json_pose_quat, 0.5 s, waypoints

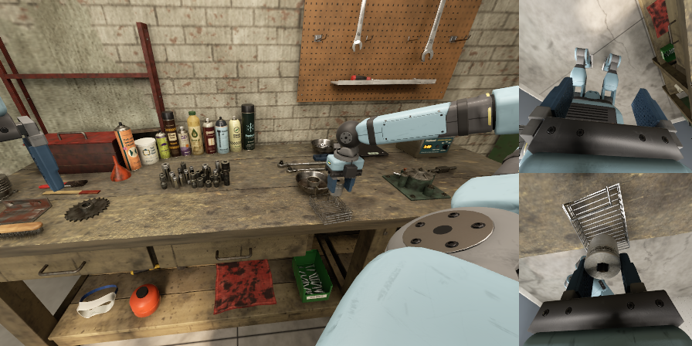R 291 -682 128, 0 0 -100, -70 -72 0, 44. L 432 -31 383, 0 0 -100, 0 -100 0, 94. Camera 125 -71 499, 55 -68 -49, -78 -63 0
{"right": {"position": [0.291, -0.682, 0.128], "rotation": [0.001, -0.926, 0.377, 0.002], "gripper": 0.044}, "left": {"position": [0.432, -0.031, 0.383], "rotation": [0.000, -1.000, 0.000, 0.000], "gripper": 0.094}}

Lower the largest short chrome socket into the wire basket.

{"right": {"position": [0.292, -0.682, 0.098], "rotation": [0.000, -0.926, 0.377, 0.001], "gripper": 0.038}, "left": {"position": [0.431, -0.031, 0.383]}}
